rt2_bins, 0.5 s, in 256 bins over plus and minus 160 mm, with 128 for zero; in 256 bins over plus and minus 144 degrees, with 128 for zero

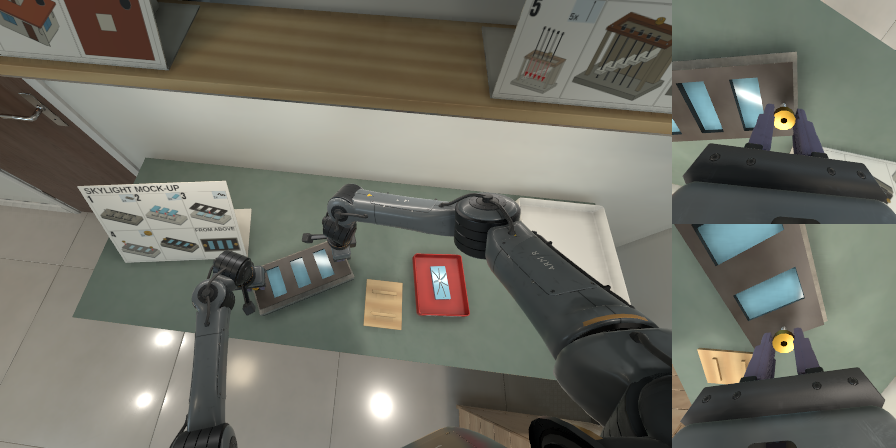R 467 -127 109, 0 0 -100, 98 -18 0, 29. L 462 143 106, 0 0 -100, 24 97 0, 29. Base. Camera 215 -21 975, 37 -14 -92, -36 -93 0

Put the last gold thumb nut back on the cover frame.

0 128 128 124 128 128 129 204 128 128 126 128 128 129 205 128 128 128
